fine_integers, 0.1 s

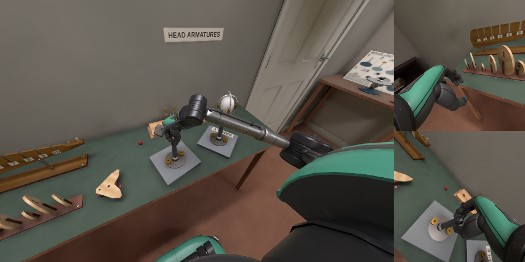R 472 -133 153, 0 -1 -100, 96 28 0, 12, tips 13 30 124, 24 58 125, 6 57 125, -10 43 56, -22 42 51. L 280 577 102, 40 -3 -92, -67 -69 -27, 35, tips 15 -22 124, 24 -72 125, 6 -72 126, -10 -40 66, -22 -39 60. Base. Head -27 38. Camera 128 -39 546, 62 -36 -69, -45 -89 5
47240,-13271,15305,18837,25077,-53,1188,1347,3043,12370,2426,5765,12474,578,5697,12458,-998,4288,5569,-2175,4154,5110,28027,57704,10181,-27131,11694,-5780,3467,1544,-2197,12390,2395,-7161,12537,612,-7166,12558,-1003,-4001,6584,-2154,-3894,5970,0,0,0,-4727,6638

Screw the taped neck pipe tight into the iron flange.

47247,-13267,15476,20334,23882,-60,0,1786,4914,11768,2245,4999,12192,538,4767,12005,-1011,4280,5556,-2126,4116,5180,28027,57701,10184,-27130,11694,-5781,3454,1537,-2162,12402,2399,-7167,12535,609,-7163,12561,-994,-4006,6575,-2100,-3894,5917,3,-6,0,-4720,6637
